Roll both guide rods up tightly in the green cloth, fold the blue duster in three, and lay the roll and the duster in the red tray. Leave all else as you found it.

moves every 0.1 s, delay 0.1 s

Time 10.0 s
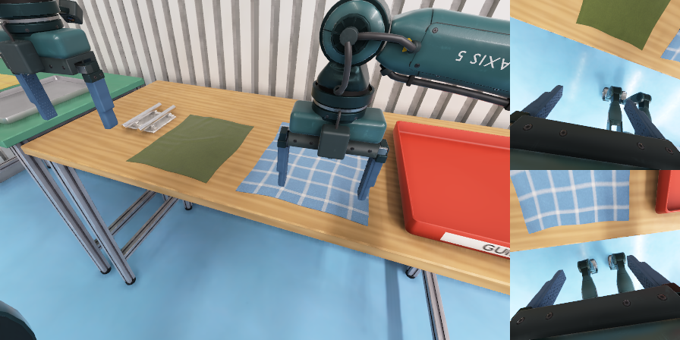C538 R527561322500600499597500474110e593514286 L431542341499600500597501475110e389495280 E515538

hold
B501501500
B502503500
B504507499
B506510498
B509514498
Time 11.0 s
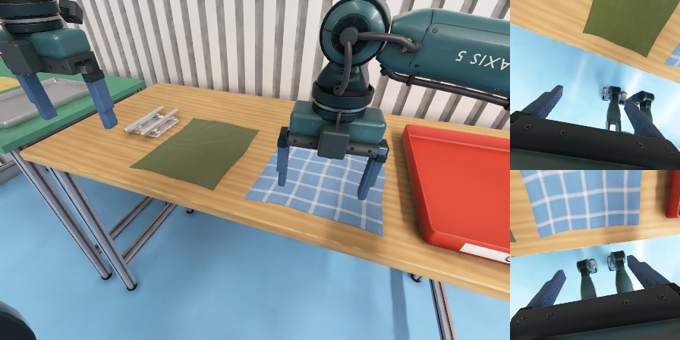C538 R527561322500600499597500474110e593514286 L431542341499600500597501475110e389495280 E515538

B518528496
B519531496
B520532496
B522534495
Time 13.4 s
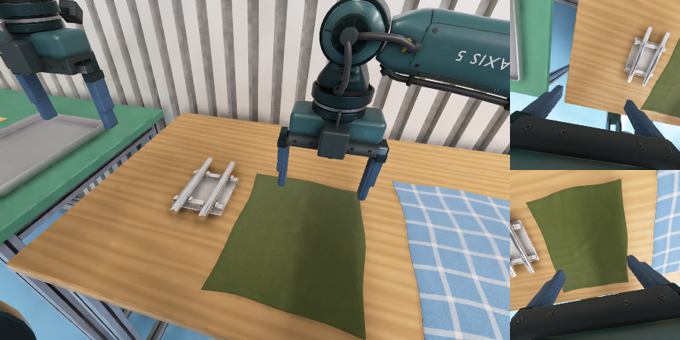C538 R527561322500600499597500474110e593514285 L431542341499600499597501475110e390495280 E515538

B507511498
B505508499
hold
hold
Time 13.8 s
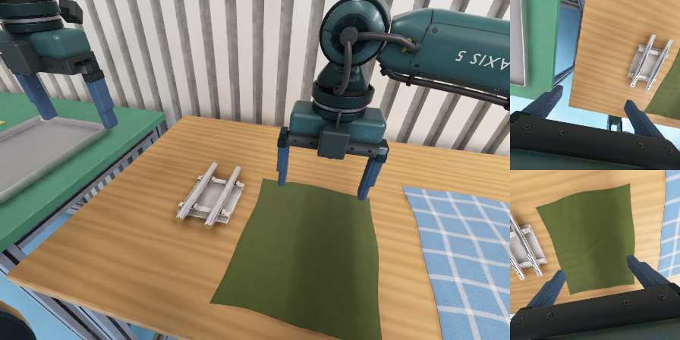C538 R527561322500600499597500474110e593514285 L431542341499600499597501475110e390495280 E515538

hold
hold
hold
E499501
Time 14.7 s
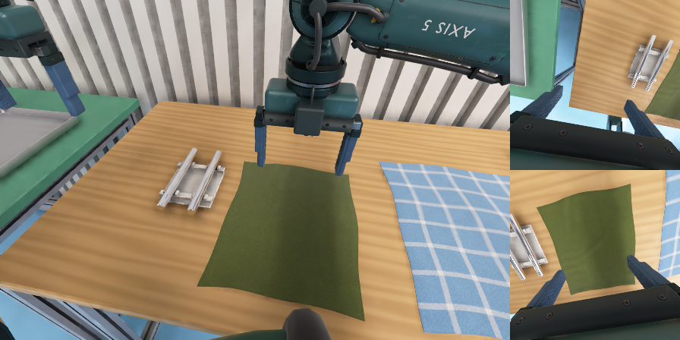C543 R516559326500600499599500486110e585513297 L418540333499600499599501487110e384493267 E508543

hold
hold
hold
hold
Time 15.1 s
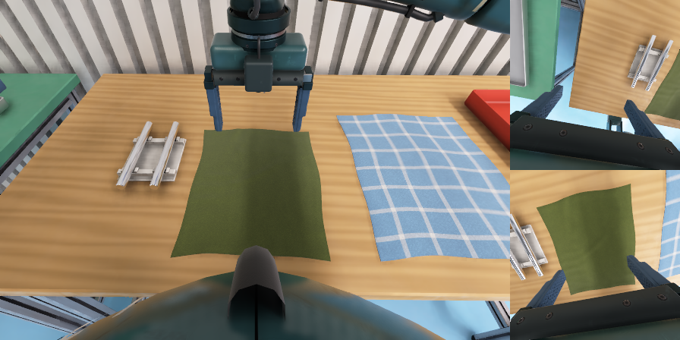C548 R502557328500600499600500500110e575511310 L405538322499600499600501500110e380492252 E500549

hold
hold
R504502498494505506460 L495504494499495502460
R508503496487511512460 L488508486499490504460
R512503496482518518460 L484512479498485505460
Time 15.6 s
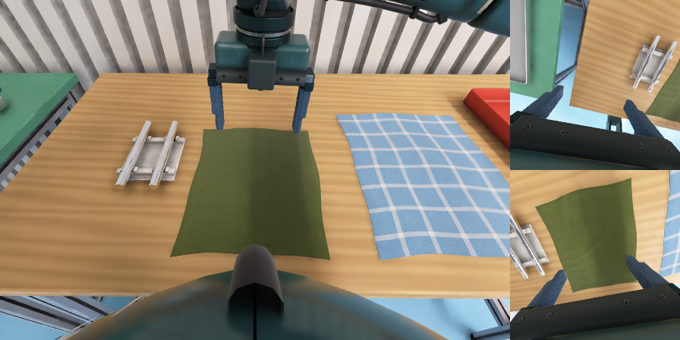C548 R503558328494600493600505495103e577512310 L403539320497600499600503505104e380492251 E500549

R514501496478523523460 L481515473498481507460
R516497497474527528460 L481517467500477509460
R516492500473531530460 L483515464503474510460e489519469
R514487504474531529467 L491505468509476508466e493515466
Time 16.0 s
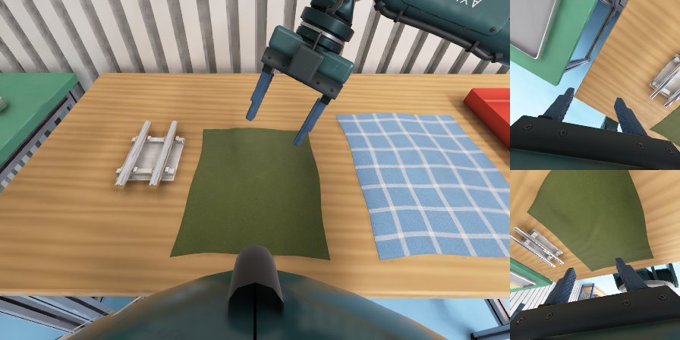C548 R509557326454584471583530454067e595525306 L395546308487599497593513534068e375499243 E500549

R512484507476530528500 L499494475514480506500e499505462
R510480510477531528500 L509488484518488500500e506495456
R510477514477533529500 L517484493522498493500e508500454
R510475517475534530500 L525491502522506486500
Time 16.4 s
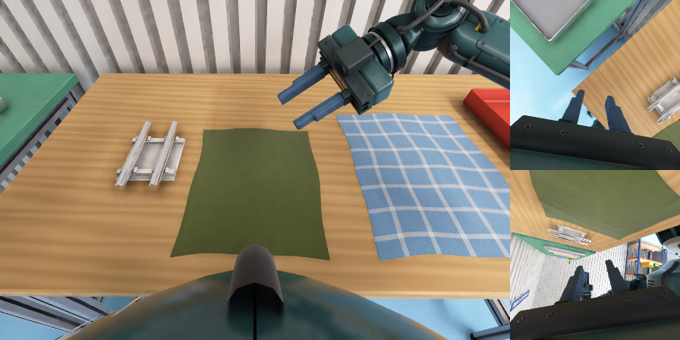C548 R514550330413545479537531413038e614538292 L396544299483597516582505558038e374502226 E500549

R511476519474534530500 L531506511518510481500
R512479521472533530500 L534516520513512477500
R514483521470531531500 L536519524511512475500
R516488521467529531500 L537519527509511476500
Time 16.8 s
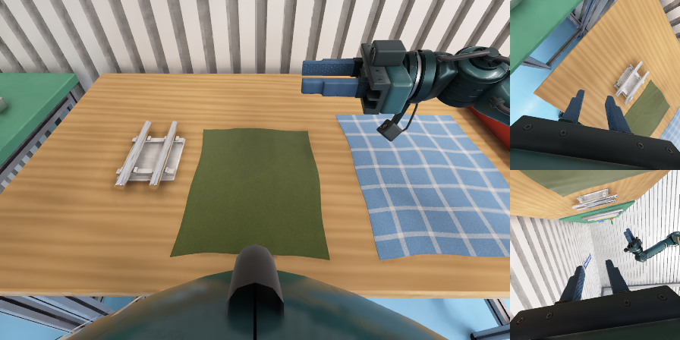C548 R519540339402502519481496402038e625547276 L410546305516591539585467542038e373511216 E500549

R517495522465527530500 L538518528506511478500
R516502524464525529500 L538516529503512481500
R515509526462525528500 L537515528500512484500
R515516529460526524500 L537515526497513489500
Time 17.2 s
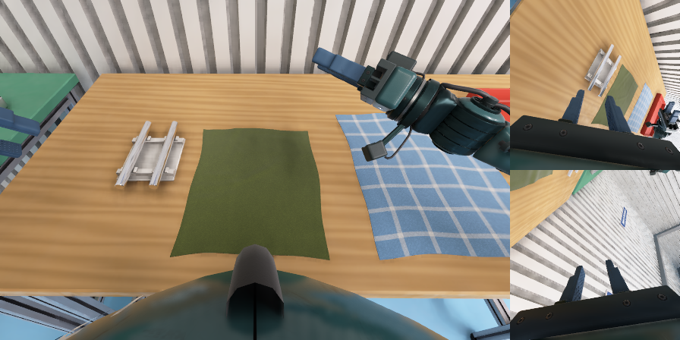C548 R527539348422484560462436433038e627556267 L427554317549578540575439525038e369520225 E500549

R513524530458527520500e487513517 L538516524495515492500
R511532529456527513500e482506530 L537518521493515497500
R511539524454526506500 L535519519492515503500
R513541516452525499500 L533521517491515510500
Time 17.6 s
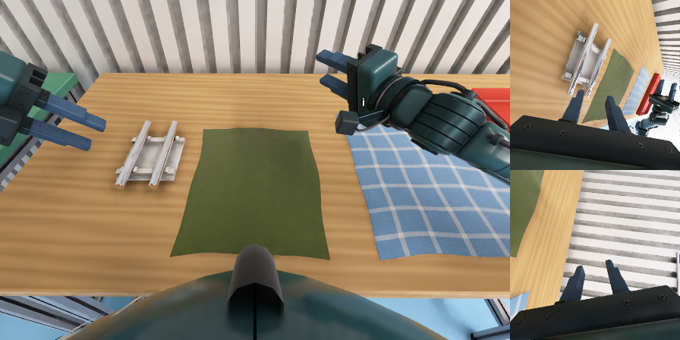C548 R532550360453517587469405501038e621562273 L443560326562575521574435515038e368536250 E500549

R516541507450525494500 L531524516491515517500
R518537497449524492500 L526522515492513523500e536504565
R521530490449523492500 L518517515495509527500e537491557
R520520486451522494500 L511510515498506528500
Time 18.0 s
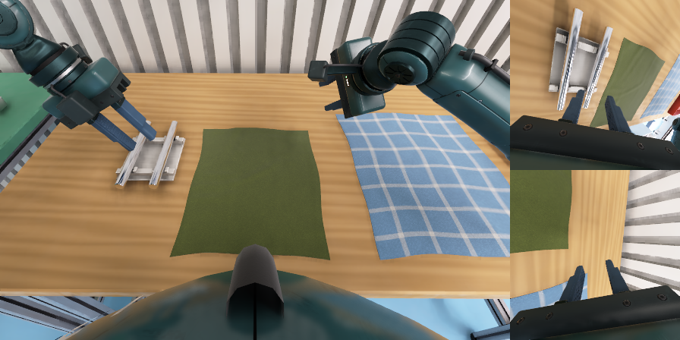C548 R538567362485577562476436573038e609555292 L455570333541591499591459505038e381546279 E500549

R515512485457520497500e476470525 L506504513500504526500
R510506486466516498500e487465516 L503499511502502521500e524480526
R508501488474513499500e492469510 L501497508502501516500e516477517
R504499491483508501500e495481506 L500498505502500511500e508482508
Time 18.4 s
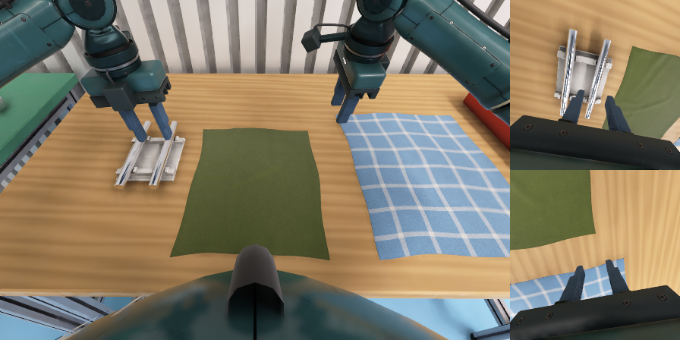C548 R544571356500599511498489599038e598544303 L457571339507600499600493500038e394540296 E500549

L500499502
R500500499498501500500
hold
hold
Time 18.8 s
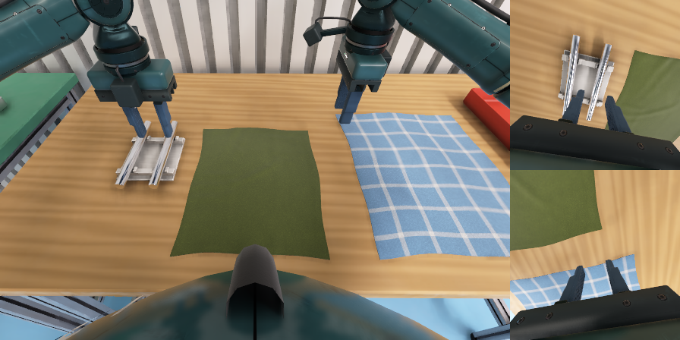C548 R545571355500600499503501600038e597539305 L457570340500600500600500500038e397535298 E500549

L501511502
L502522505
L502525505
L502521503
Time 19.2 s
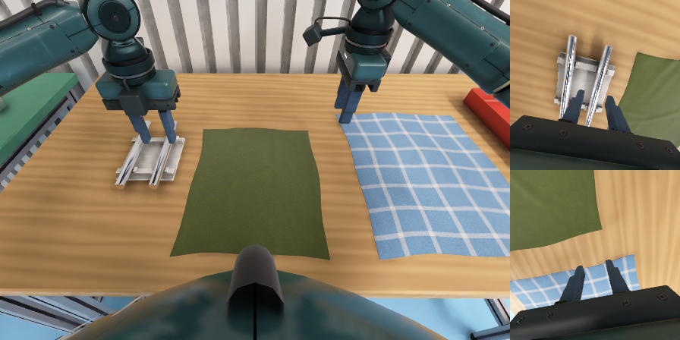C548 R545571355500600500503500600038e597539305 L457576341500600500600500500038e397537298 E500549

L501519501
L500516500
L500510500
hold
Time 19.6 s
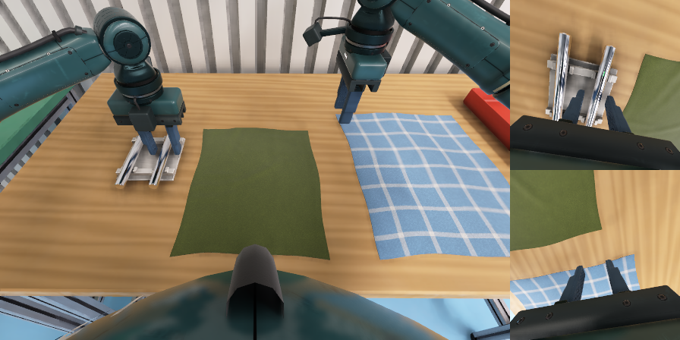C548 R545571355500600500503500600038e597539305 L458584341500600500600500500038e397541298 E500549

hold
hold
L500500500500500500462
hold
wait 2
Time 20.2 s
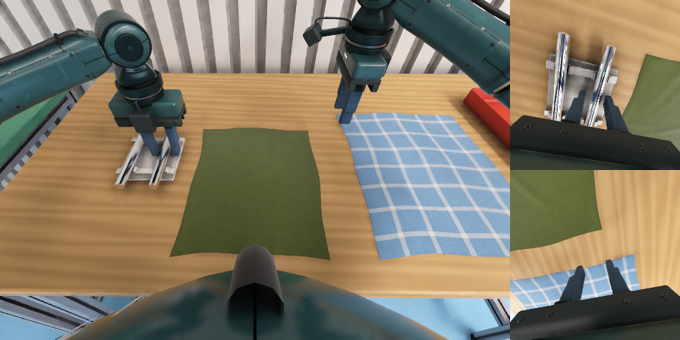C548 R545571355500600500503500600038e597539305 L458584341500600500600500499029e397541298 E500549

hold
hold
hold
hold
L502485500500502500500
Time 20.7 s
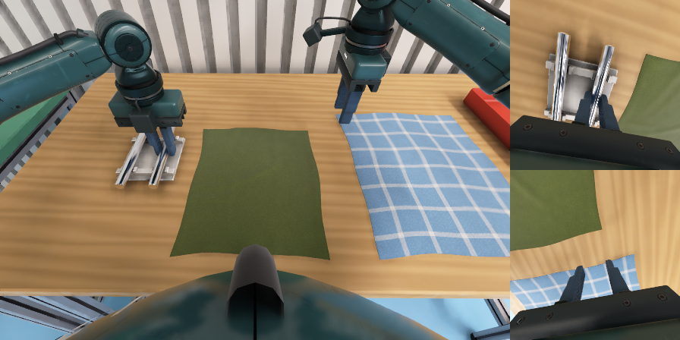C548 R545571355500600500503500600038e597539305 L458584341500600500600500499015e397541298 E500549

L506472500500506500500
L517473499500517500500
L526484498500527500500
L532493499500532500500e521495514
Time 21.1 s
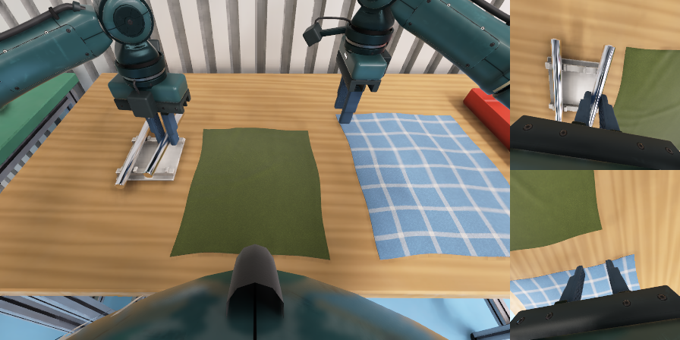C548 R545571355500600500503500600038e597539305 L462576341500600500598500482015e400538300 E500549

L532498499500532500500e521496513
L532501498501533500500e523497513
L532502498501533499500e523498512
L532501498500533499500
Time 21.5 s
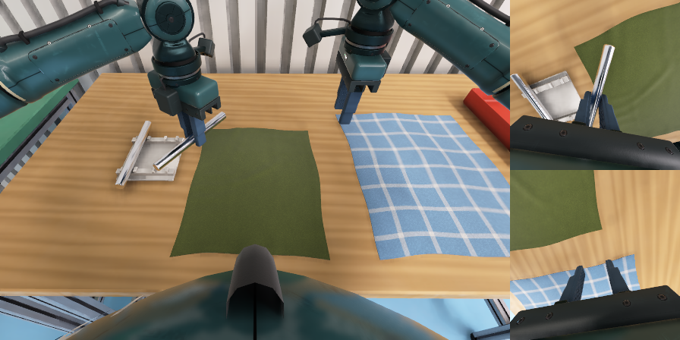C548 R545571355500600500503500600038e597539305 L476575340500600500578500437015e409536306 E500549

L532501498500532500500
L532501498500533500500
L532501498500533500500
L532502499501533499500
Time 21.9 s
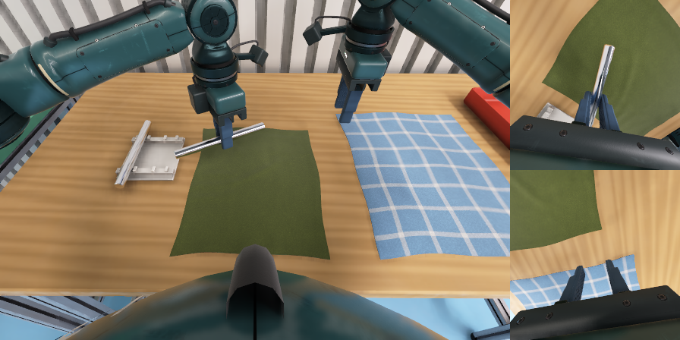C548 R545570355500600500503500600038e597539305 L490576339500600499539500408015e420536311 E500549

L531505499501531499500
L523515498500524500500
L514524499500515500500
L506524500500507500500
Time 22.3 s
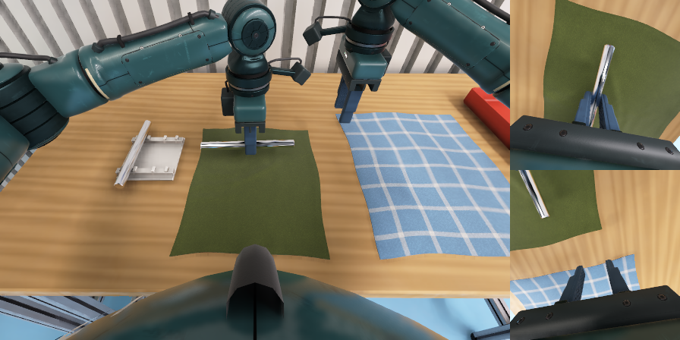C548 R545570355500600500503500600038e597539305 L501581339500600500500500400015e431537313 E500549

L502517500
L500509499
hold
hold
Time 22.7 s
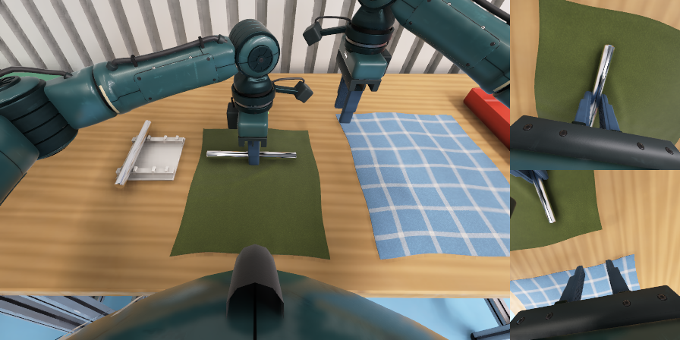C548 R545570355500600500503500600038e597539305 L502586339500600500496500400015e432541313 E500549

L500501499
L500499499
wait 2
L500498500500500500521
L500497500
L500497500
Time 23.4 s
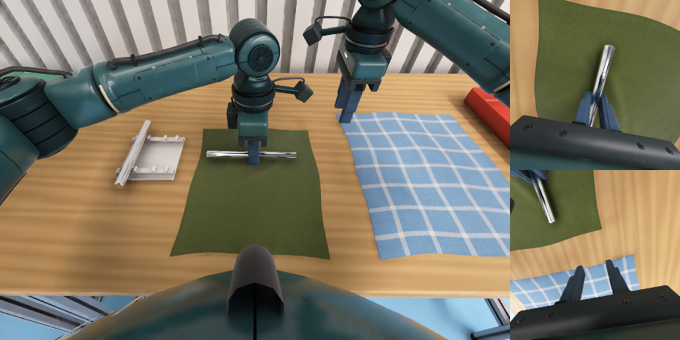C548 R545570355500600500503500600038e597539305 L502586339500600500496500400016e432541313 E500549

L499495500
L498482500500499500500e499487501
L494470500500495500500
L481471501500485500500
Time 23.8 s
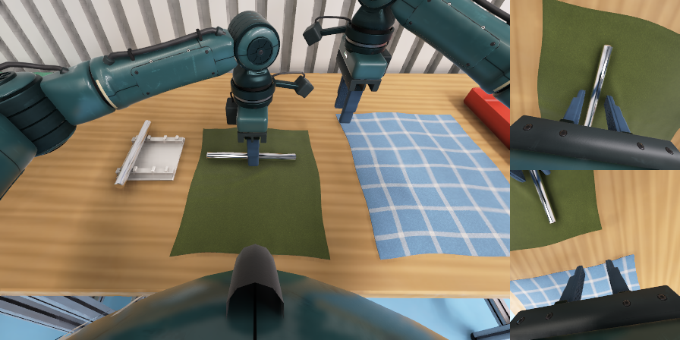C548 R545571355500600500503500600038e597539305 L502582339500600500497500400036e432538313 E500549

L467481502500475500500e471487494
L460490502500470500500e463486491
L459496501500468500500e464491488
R500500500 L459499502499468500500e466498487
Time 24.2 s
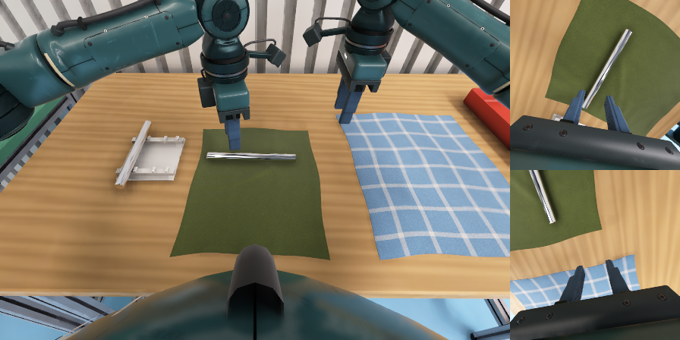C548 R545571355500600500503500600038e597539305 L490574339500600500528500404036e421532311 E500549

L458499502499468500500
L458499502499468500500
L459499501500468500500
L458499502500468501500
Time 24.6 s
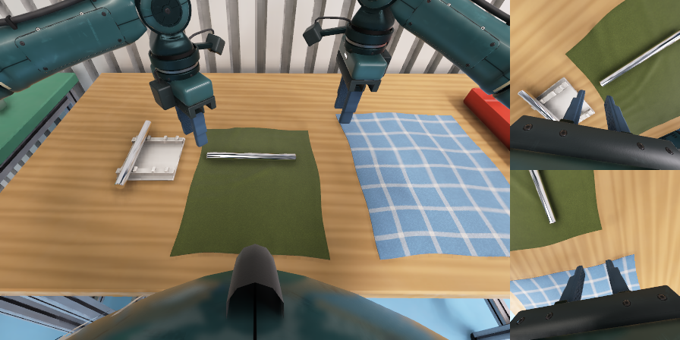C548 R545571355500600500503500600038e597539305 L472573340501600500569500428036e407532305 E500549

L458499502499468501500
L458500502499468500500
L460500501500469500500
L466499501500473501500e481497483
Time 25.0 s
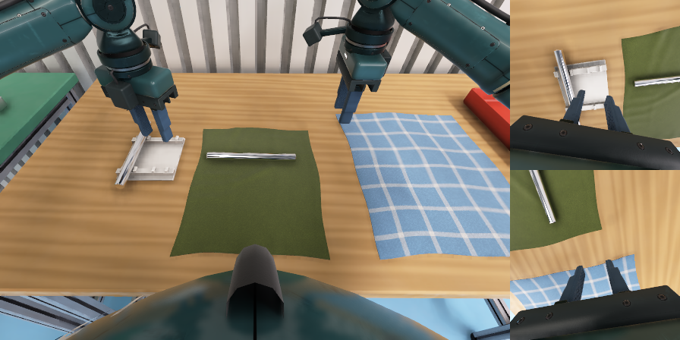C548 R545571355500600500503500600038e597539305 L454573341501600500595499469036e395533296 E500549

L473499501500479501500e487495488
L485499501500488500500
L495500500
hold
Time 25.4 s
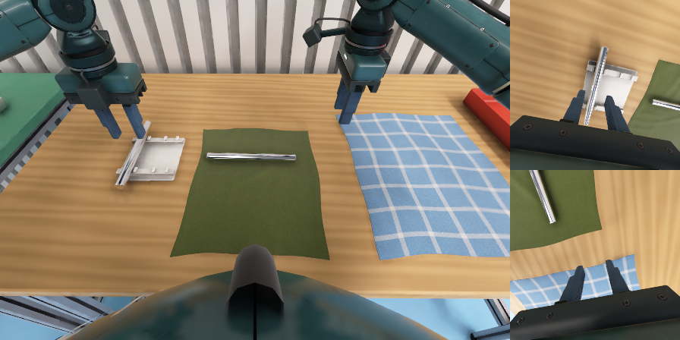C548 R545571355500600500503500600038e597539305 L443573341500600500600500500036e389532291 E500549

hold
L500513498
L500525495
L499527496
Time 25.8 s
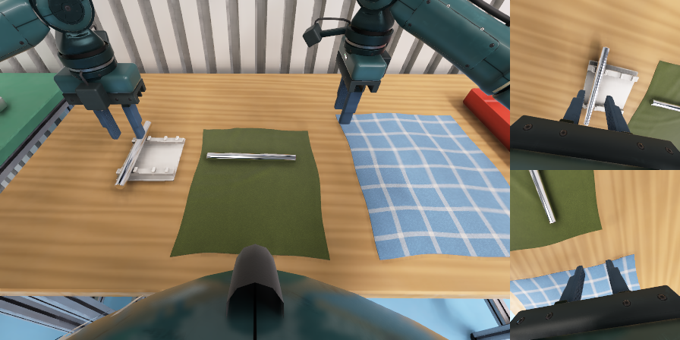C548 R545571355500600500503500600038e597539305 L443574341500600500600500500036e388533290 E500549

L500522498
L500513500
hold
L500500500
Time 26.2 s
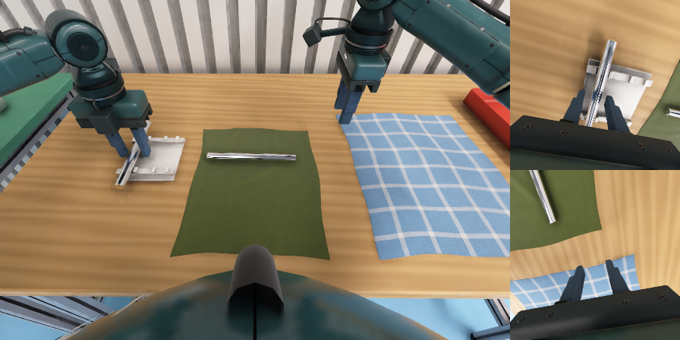C548 R545571355500600500503500600038e597539305 L443584340500600500600500499036e387537289 E500549

hold
L500500500500500500464
hold
hold
hold
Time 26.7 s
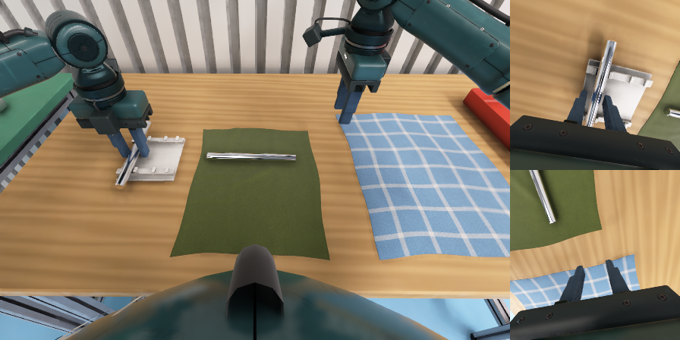C548 R545571355500600500503500600038e597539305 L443584340500600500600500499024e387537289 E500549

hold
hold
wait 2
L501487500500501500500
L505474501500504500500
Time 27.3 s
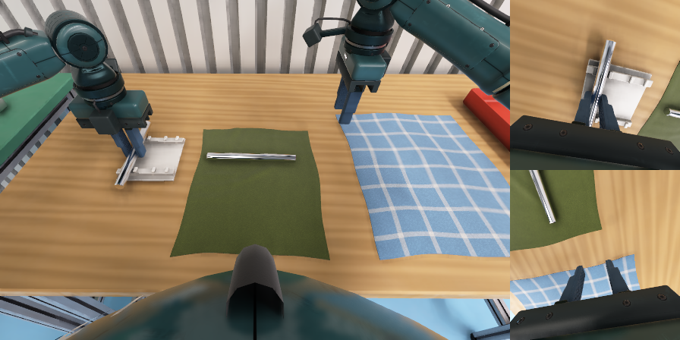C548 R545571355500600500503500600038e597539305 L443584340500600500600500499015e387537289 E500549

L517473502500513500500
L529482503500522500500
L537491504500527500500
L539497504500529500500e526496522
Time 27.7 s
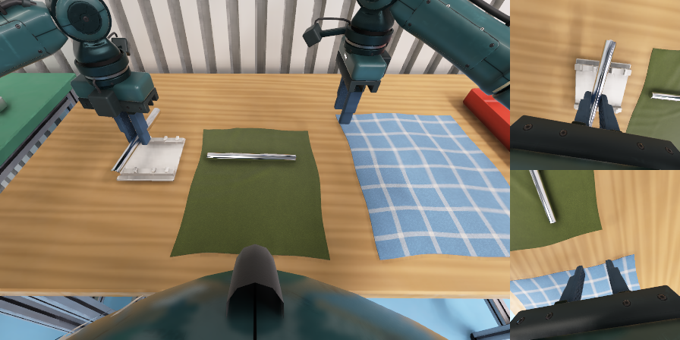C548 R545571355500600500503500600038e597539305 L449575341500600500598500481015e392533294 E500549

L539500504501530500500e526497520
L539501504501530500500e527497519
L540501504500530499500
L540500504500531499500
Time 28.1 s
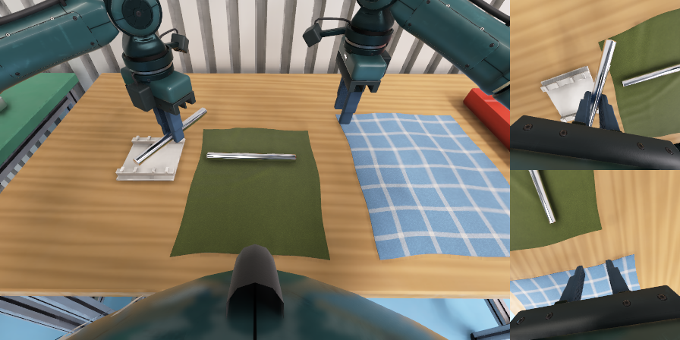C548 R545571355500600500503500600038e597539305 L466574342500600500581500441015e403532303 E500549

L540501504501531500500
L540501504501530500500
L540501504500530500500
L540501504500530499500
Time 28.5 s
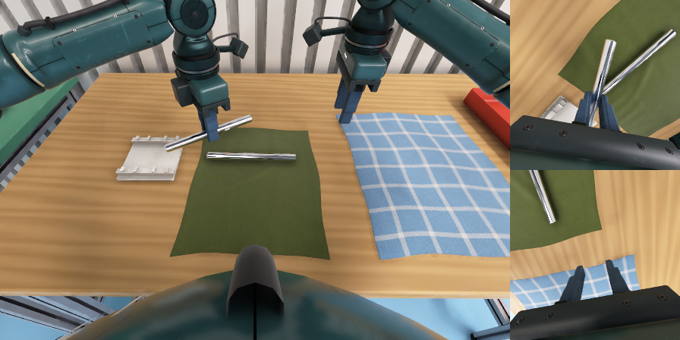C548 R545571355500600500503500600038e597539305 L483575344500600500546500411015e417532310 E500549

L538503504501529499500
L535507503501527500500
L524515502500519500500e522502504
L512522501500510500500
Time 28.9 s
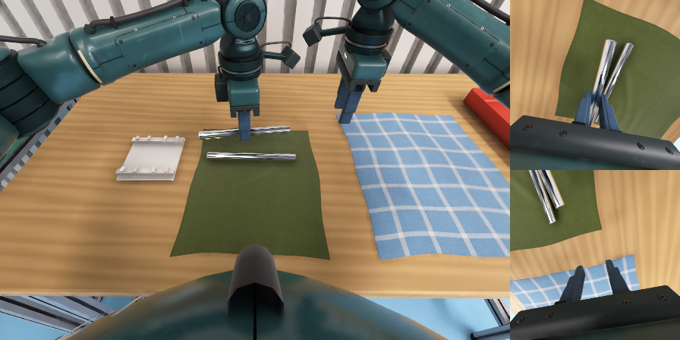C548 R545571355500600500503500600038e597539305 L499577346500600500505500400015e432533314 E500549

L503522501
L501516500
L500508500
hold
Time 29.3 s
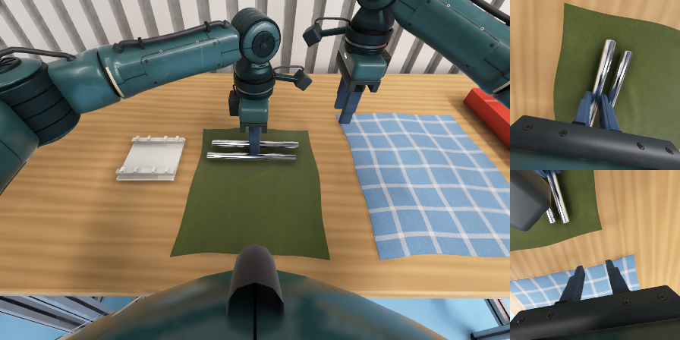C548 R545571355500600500503500600038e597539305 L503586346500600500496500400015e435536314 E500549

hold
hold
L500499500500500500510
L500498500500500500506
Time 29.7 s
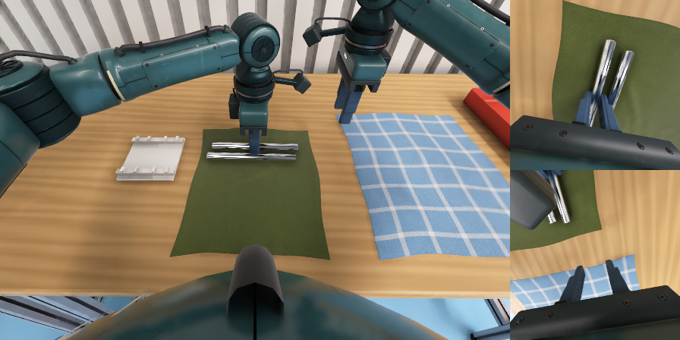C548 R545571355500600500503500600038e597539305 L503587346500600500496500400017e435537314 E500549

L500497500
L500495500
R499500500 L499485500
R495501500e499495501 L497476502
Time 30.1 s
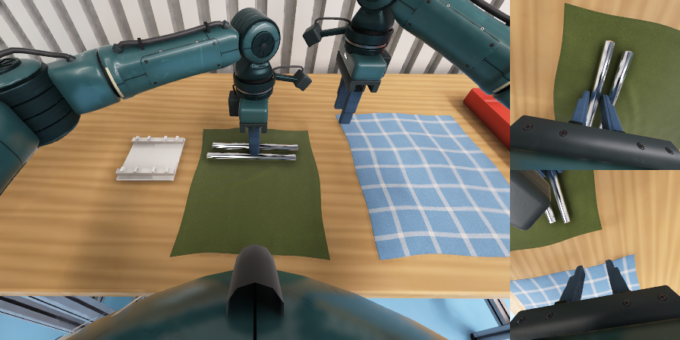C548 R545571355500600500503500600038e597539305 L503584346500600500496500400021e435536314 E500549

R482505502e491488506 L488479508
R468508503e482487510 L477487515
R459510504e476493511 L471495519500500499500
R457511504e469500513 L471499520
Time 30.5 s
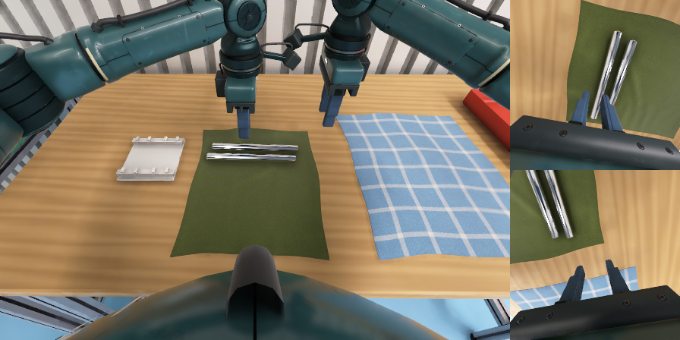C548 R536574355500600500503500600038e593536307 L496577351500600500496500400021e432532314 E500549

R462510503501501500500e471502511 L474502518
R470508503 L479501514
R484504502 L488500508
hold
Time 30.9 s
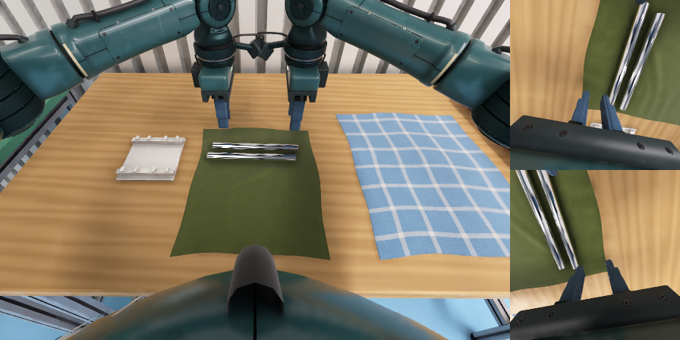C548 R521577357500600500504500600038e581535312 L486577357501600500496500400021e427532312 E500549

R500500500
hold
R500501500 L500502500500500500517
R500510500 L500510500
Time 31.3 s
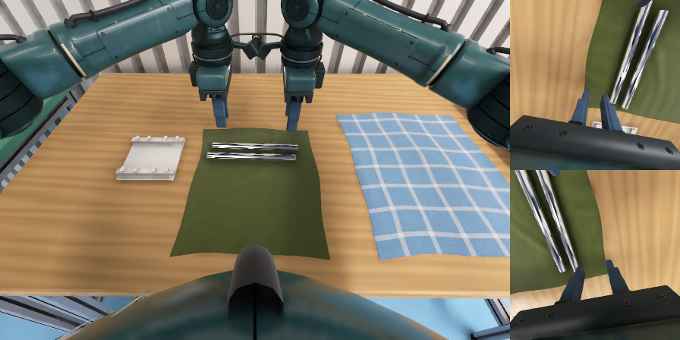C548 R520577357500600501504499600038e580535312 L486577358500600500496500400022e426532312 E500549

R501519499 L500519499
R501520499499500500500 L500520499
R500515500 L500516500
R499512500 L500513500
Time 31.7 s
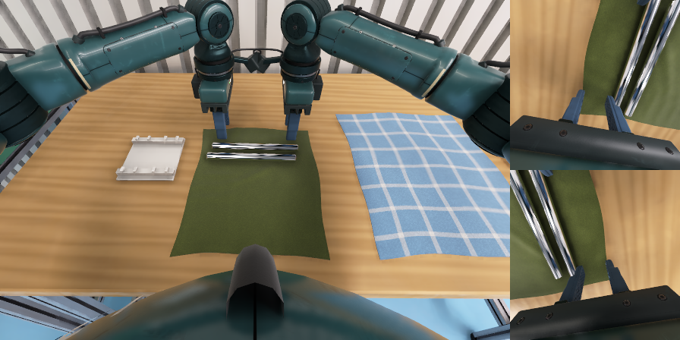C548 R521584356500600500504500600038e581539311 L486584358500600500496500400038e426535312 E500549

R500510500 L500511500
R500506500 L500506500500500501500
hold
R500501501
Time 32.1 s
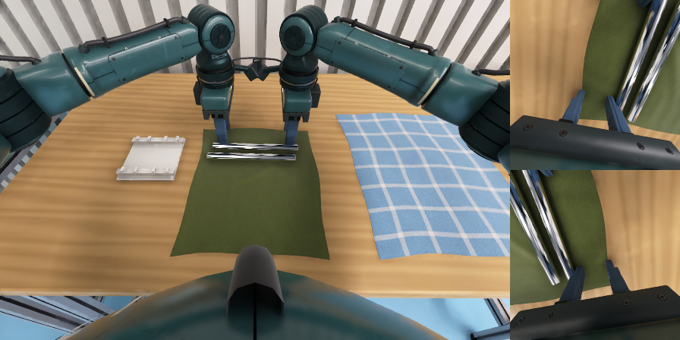C548 R520587356500600500504500600038e580541311 L486587358500600500496500400038e426537312 E500549

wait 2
R500501500500500500497
R500502500500500500490
R500503501500500500505
R500504501500500500509
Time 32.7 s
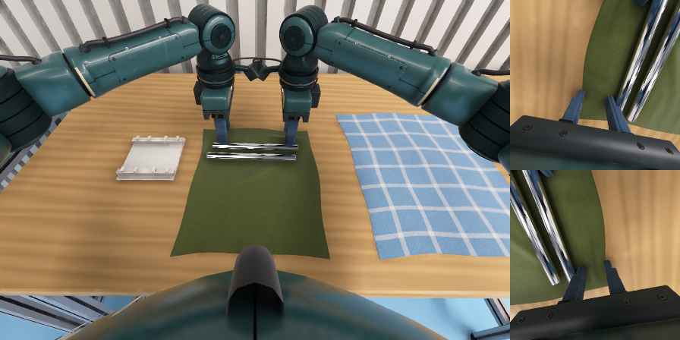C548 R520587356500600500504500600028e581541311 L486587358500600500496500400038e426537312 E500549

hold
hold
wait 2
R500503499500500500490 L500503500499500500490
R500503499500500500490 L500503499499500500490
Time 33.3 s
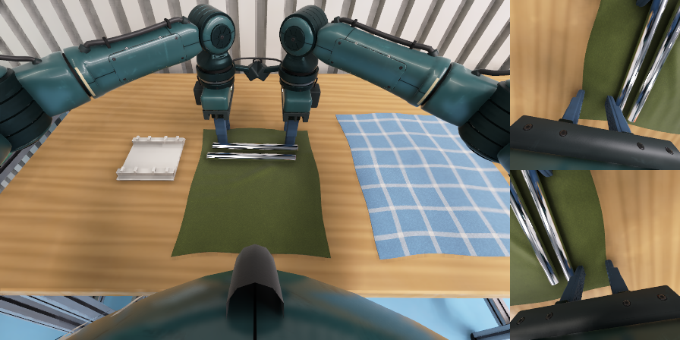C548 R520587357500600500504500600037e580541312 L486587358500600500496500400038e426537312 E500549

R501503499500500500490 L500503498500500500490
R501503499500500500490 L500503498500500500490
R500503499500500500490 L500503498499500500490
R500503499500500500491 L500503499499500500491
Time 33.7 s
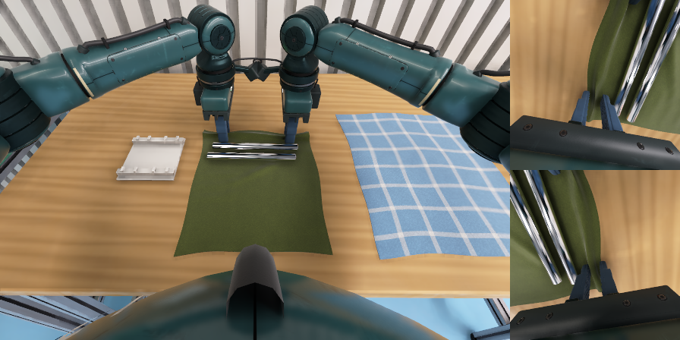C548 R520587356500600500504500600017e581541311 L486587357500600501496501400018e425537312 E500549

R500503499500500500495 L499503499499500500492
L499503498
R501500500 L500500498499500500495
R501497500 L500497499
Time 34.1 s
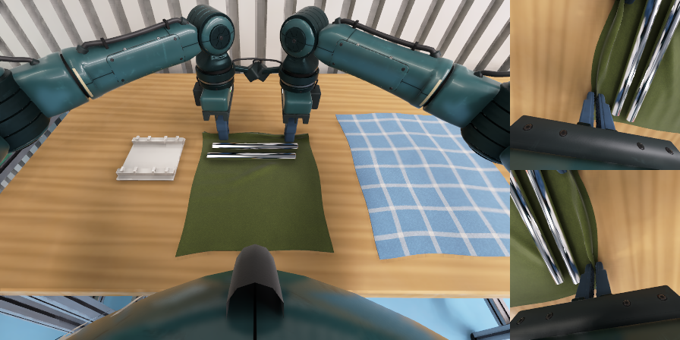C548 R520587356500600501504500600005e581541311 L486587357500600501496501400006e425537312 E500549

R500493500 L500493500
R500490500 L500490500
L500493500
R501498500
